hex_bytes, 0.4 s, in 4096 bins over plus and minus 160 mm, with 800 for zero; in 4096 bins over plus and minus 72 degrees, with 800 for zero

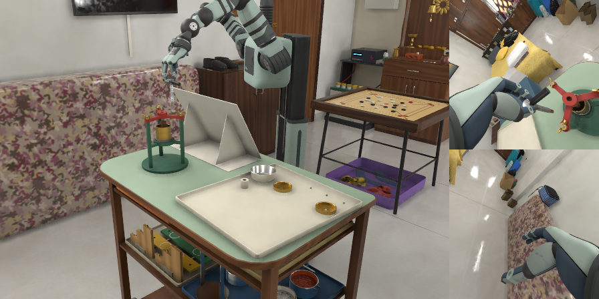R -244 280 2172, -1 100 -1, -100 -1 -7, 74, tips 13 -4 105, 20 83 105, 5 83 105, -8 34 55. L -196 280 1456, 1 100 1, 63 -1 78, 11, tips 12 -29 104, 20 -50 105, 6 -55 105, -9 -36 47. Base. Camera 635, 0 36 93, 100 0 0

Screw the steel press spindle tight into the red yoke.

7FB803802800800800144800800800800800800800800800800800800A3F7D28BD8028037C5FFF81280880B800800800800800800800800800800800800
